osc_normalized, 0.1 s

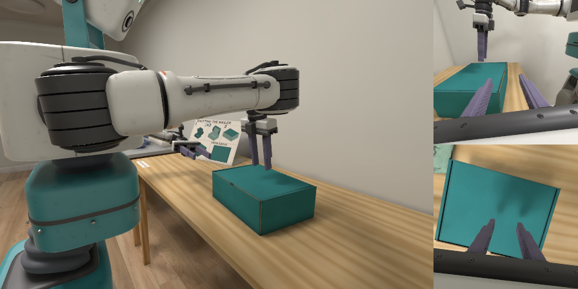R 575 -2 180, 17 1 -98, 3 -100 -1, 51. L 461 242 173, 3 -99 -11, -100 -4 9, 62. Base. Camera 36 -558 405, 52 83 -20, 85 -53 0

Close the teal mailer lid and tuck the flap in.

[-0.044, -0.028, 0.058, 0.010, -0.028, -0.003, 0.03, -0.020, 0.027, 0.033, 0.039, -0.002, 0.003, -0.06, 0.000, 0.000, 0.000]
